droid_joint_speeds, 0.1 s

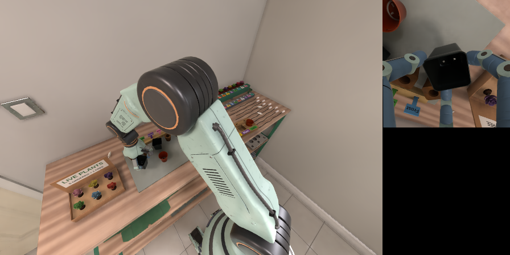R joints -23 27 100 -4 46 -68, 453 199 953, 0 0 -100, -7 100 0, 57, tips 0 -37 146, 31 18 147, -31 18 146. Torso joints 283. Base. Head -33 46. Camera 39 166 1534, 58 -38 -72, -55 -84 0

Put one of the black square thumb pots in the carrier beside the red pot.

[0.32, -0.44, 0.22, 0.06, 0.19, -0.14, 0.70, 0.000, 0.000, 0.000, 0.000, 0.000, 0.000, 0.000, 0.000, 0.000, 0.000, 0.000, 0.000, 0.00, 0.00, 0.00]
